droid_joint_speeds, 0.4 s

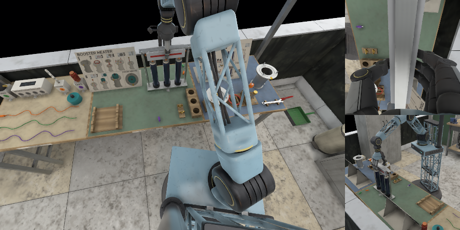R joints -32 43 -13 75 13 63 1, 777 350 1086, -2 5 -100, 96 28 -1, 51, tips 0 -38 176, 30 36 178, 0 36 178, -30 36 178. Torso joints 555. Camera 5 212 1687, 47 6 -88, 12 -99 0

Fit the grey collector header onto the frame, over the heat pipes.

[-0.01, 0.02, 0.00, 0.00, 0.00, -0.01, 0.01, 0.77, 0.000, 0.000, 0.000, 0.000, 0.000, 0.000, 0.000, 0.000, 0.000, 0.000, 0.000, 0.000, 0.000]
